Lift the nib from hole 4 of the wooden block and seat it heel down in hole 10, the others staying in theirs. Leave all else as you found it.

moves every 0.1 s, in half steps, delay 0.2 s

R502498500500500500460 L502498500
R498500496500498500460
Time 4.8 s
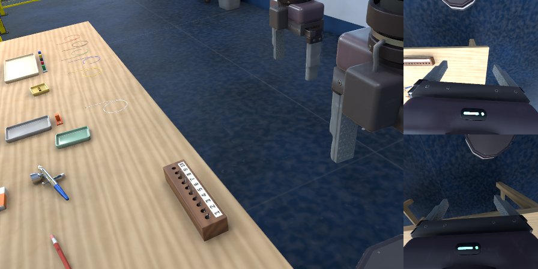C535 R537581415500600500532500405110e555492484 L532561304500600500532500405110e604475285

R492500490498494502460
R482502478494484504500 L504500500
R470504466492476504460
R462504458492470504460
R457504454490468506460
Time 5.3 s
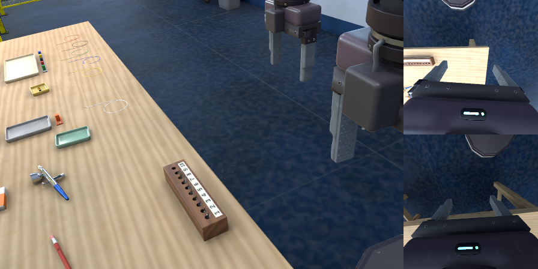C535 R534582412499600497540498408083e554492483 L532561304500600500532500405110e604475285

R455506453488466506460
R455506453488464506472e482498468
R455506453488466506500e482496466
R455504451488466506500
R457504452488466506500
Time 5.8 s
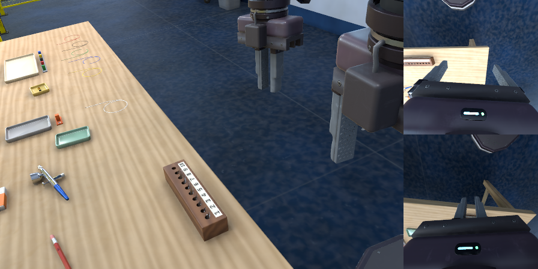C535 R521584399497599486567492426019e549492475 L532561304500600500532500405110e604476285

R457504452488466506500
R457506452488466506500
R455506453488466506500
R455504453488466506500e481504454
R457504452488466506500e481504450
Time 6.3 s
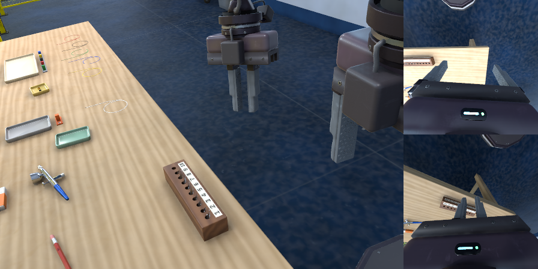C535 R509586385499597475588489453019e545493466 L532561304500600500532500405110e604476285

R457504452488466506500e481510448
R459504452488466506500e483512446
R462506456488466506500
R464508460488466506500
R468512464488466506500
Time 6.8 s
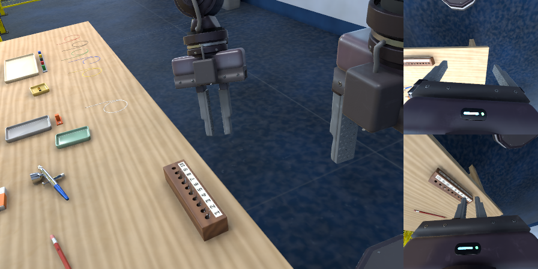C535 R496587372504593465599490486019e540495454 L532561304500600500532500405110e604476285

R472514466490466506500
R476520470490466506500
R478526472488466506500
R482534478488468506500
R488538484488470506500
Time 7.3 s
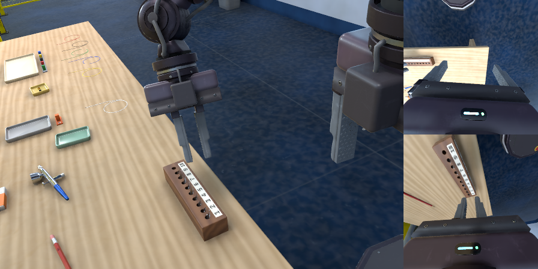C535 R488592362513590458598495520019e537500440 L532561304500600500532500405110e604475285

R496534492492476506500
R500524498494484504500
R502512500
hold
R504498502500500500500
